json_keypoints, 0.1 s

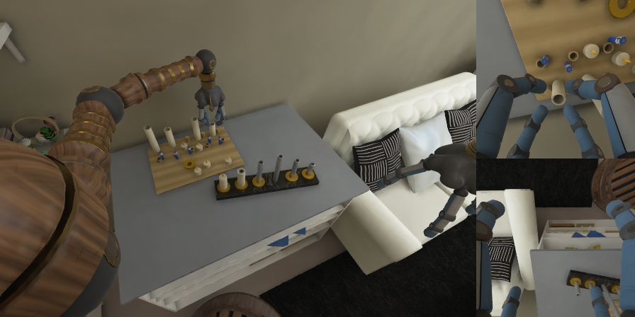R 584 -339 278, 2 -1 -100, 0 100 -1, 195, tips 0 -110 179, 109 0 179, 0 109 179, -109 0 179. L 806 443 131, -1 -1 -100, -97 23 1, 46, tips 0 33 179, 33 0 178, 0 -32 178, -33 0 179. Base. Head 22 50. Camera 109 29 806, 59 24 -77, 37 -93 0
{"right": {"points": [582.0, -338.2, 398.4, 583.6, -446.8, 279.2, 584.1, -231.4, 277.6], "thumb": [0.0, -109.6, 178.9], "index": [109.4, 0.0, 179.0], "middle": [0.0, 109.4, 179.0], "ring": [-109.4, 0.0, 179.0]}, "left": {"points": [807.2, 444.3, 251.1, 773.7, 450.6, 131.5, 837.5, 435.6, 130.7], "thumb": [0.0, 32.9, 178.6], "index": [33.0, 0.1, 178.5], "middle": [0.0, -32.3, 178.3], "ring": [-32.6, -0.1, 178.6]}, "base": [0.0, 0.0, 0.000], "head": [0.384, 0.874]}

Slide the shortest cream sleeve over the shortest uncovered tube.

{"right": {"points": [582.1, -338.6, 398.3, 583.6, -447.0, 278.9, 584.1, -231.6, 277.8]}, "left": {"points": [824.9, 461.5, 239.4, 792.8, 469.1, 119.5, 856.5, 454.1, 119.3], "thumb": [0.0, 33.0, 178.6], "index": [33.1, 0.1, 178.5], "middle": [0.0, -32.4, 178.3], "ring": [-32.7, 0.0, 178.6]}, "base": [0.0, 0.2, 0.000]}
